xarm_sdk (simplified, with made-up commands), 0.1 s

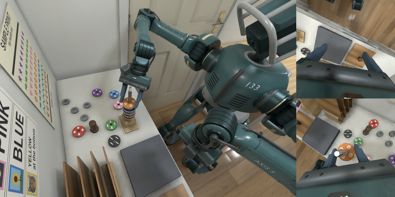R 483 -197 176, 46 28 -85, 52 -85 0, 53. L 435 84 167, 0 0 -100, 0 100 0, 110. Base. Camera 680 88 637, -46 -44 -77, -79 60 13
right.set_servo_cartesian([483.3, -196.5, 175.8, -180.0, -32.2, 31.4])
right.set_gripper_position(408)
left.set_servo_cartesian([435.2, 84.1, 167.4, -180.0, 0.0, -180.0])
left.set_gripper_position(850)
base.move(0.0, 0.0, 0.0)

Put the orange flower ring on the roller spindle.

right.set_servo_cartesian([483.3, -196.5, 169.8, -180.1, -32.2, 31.5])
right.set_gripper_position(338)
left.set_servo_cartesian([435.2, 84.2, 167.4, -180.0, 0.0, -180.0])
